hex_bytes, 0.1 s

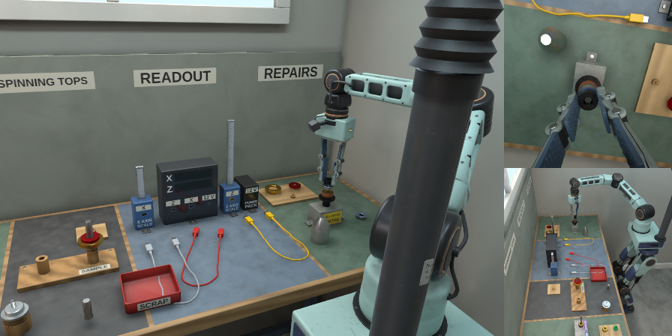R 245 466 1096, 0 100 0, -75 0 66, 29. Base. Camera 621, 1 38 93, 100 -3 0

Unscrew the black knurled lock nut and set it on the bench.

80A7FF806802801576DCF800800800
